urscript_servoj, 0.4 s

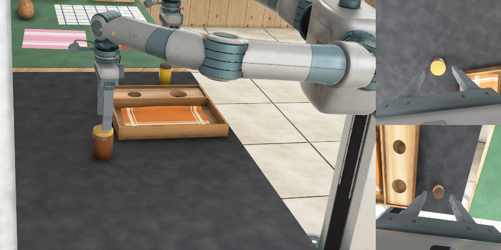R joints 98 71 -95 113 -87 91 -145, 514 -433 107, 0 0 -100, 13 -99 0, 75. L joints 97 20 -98 68 98 -88 54, 740 134 117, 0 0 -100, 13 -99 0, 89. Torso joints 617. Base. Camera 776 1688 835, -15 -89 -42, -99 13 9
servoj([1.7126, 1.2420, -1.6562, 1.9803, -1.5102, 1.5926, -2.5363]) # right
rq_move(106) # right
servoj([1.7005, 0.3567, -1.7022, 1.1794, 1.7168, -1.5315, 0.9402]) # left
rq_move(78) # left
set_torso([0.617])
set_base([0.000, 0.000, 0.0000])

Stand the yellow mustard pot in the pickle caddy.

servoj([1.7011, 1.2416, -1.6602, 1.9807, -1.5191, 1.5805, -2.5358]) # right
servoj([1.6903, 0.3554, -1.7051, 1.1798, 1.7095, -1.5236, 0.9422]) # left
rq_move(84) # left
set_base([0.000, 0.000, -0.0004])
